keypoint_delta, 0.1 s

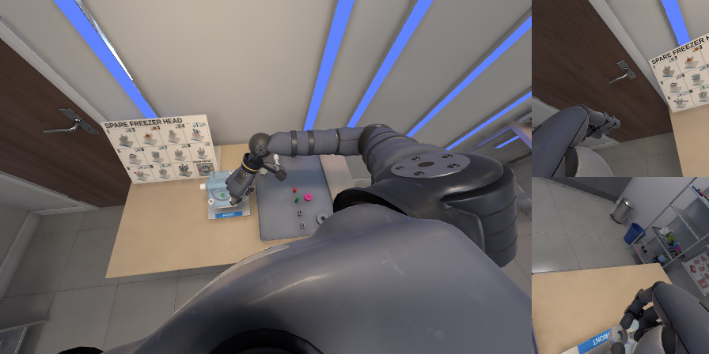R -81 607 234, -2 100 -2, -71 -3 -70, 8, tips 18 31 106, 18 63 107, 6 44 66, -10 42 59, -22 41 53. L -568 255 39, 0 100 0, 48 0 -88, 96, tips 15 12 123, 21 -106 124, 4 -106 125, -13 -107 122, -28 -104 102. Base. Head -29 62. Camera 791, 0 89 46, 100 0 0

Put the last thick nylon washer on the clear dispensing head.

R465476528497500496502500504t500502498i500497499m500500499r500500500l500500500 L500500500 B500500500
